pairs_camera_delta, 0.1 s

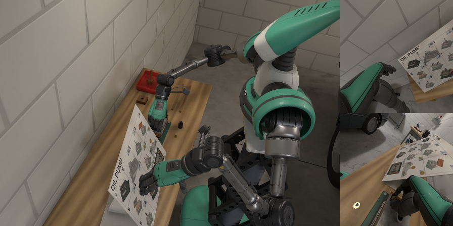R -47 67 1489, -11 73 68, -20 65 -73, 4, tips 15 34 123, 16 61 124, 7 44 65, -10 42 59, -22 41 53. L -16 215 943, -11 74 67, 99 14 0, 96, tips 15 12 123, 21 -106 124, 4 -106 125, -13 -107 122, -28 -104 102. Base. Camera 1132, 11 -74 -67

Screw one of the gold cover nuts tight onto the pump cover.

R: position x=+0 y=-1 z=-2 rotation rx=+1.4 ry=-14.7 rz=-13.5 grip=-4 thumb thumb_x=+0 thumb_y=+6 thumb_z=-1 index index_x=+0 index_y=-5 index_z=-1 middle middle_x=-1 middle_y=+0 middle_z=+7 ring ring_x=+0 ring_y=-1 ring_z=+6 little little_x=+1 little_y=-2 little_z=+5 | L: position x=+0 y=+1 z=+0
